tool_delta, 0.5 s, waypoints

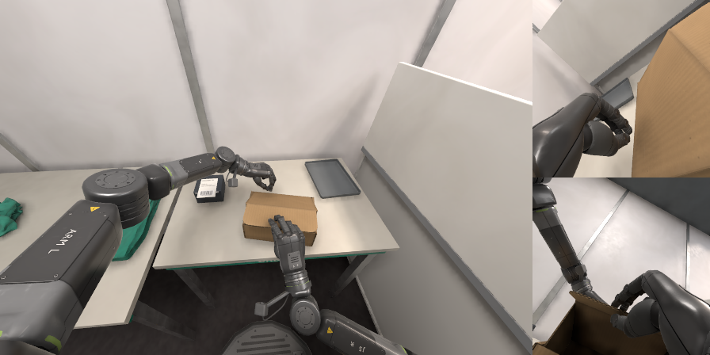R 23 462 296, -30 22 93, 3 -97 24, 6, tips 15 36 125, 24 55 126, 6 59 126, -10 40 66, -21 39 60. L 11 518 501, 30 95 6, -93 31 -20, 0, tips 15 -42 124, 24 -50 125, 6 -50 125, -10 -41 61, -22 -40 55. Base. Camera 644, 0 68 74, 100 0 0

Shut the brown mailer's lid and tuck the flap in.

R496522509500500500494t500512498i500493498m500494499l500500499 L500500500500500500501t501496499i499502499m500503499r500500500l500500500
